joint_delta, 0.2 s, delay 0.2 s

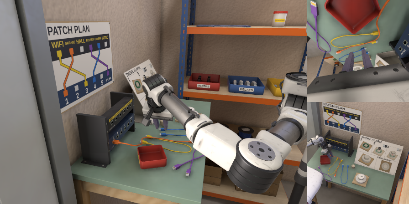R joints -69 85 77 109 -110 -85 46, 700 27 1012, 2 -46 -89, 100 6 0, 24. Torso joints 664. Camera 476 733 1407, 32 -87 -37, -94 -35 0

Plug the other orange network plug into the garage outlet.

R555475513502469416710500 T505
